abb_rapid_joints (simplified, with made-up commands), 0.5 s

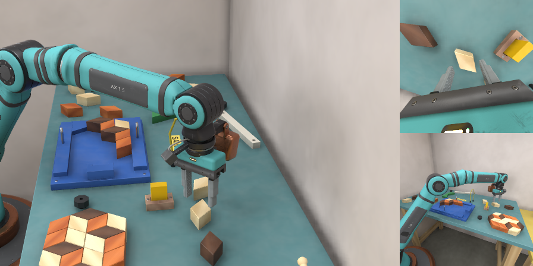R joints 58 32 61 0 87 -87, 550 -767 68, 1 0 -100, -49 87 -1, 59. Base. Camera 111 -1746 757, 37 82 -44, 91 -41 0
MoveAbsJ [57.5,32.1,60.7,0.2,86.5,-86.8], v10, fine, tool0;
g_MoveTo 59.5;
Set_base [0.0,0.0,0.0];

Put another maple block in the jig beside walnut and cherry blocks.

MoveAbsJ [57.4,32.1,64.4,0.2,82.9,-86.7], v80, fine, tool0;
Set_base [0.2,-0.1,0.0];
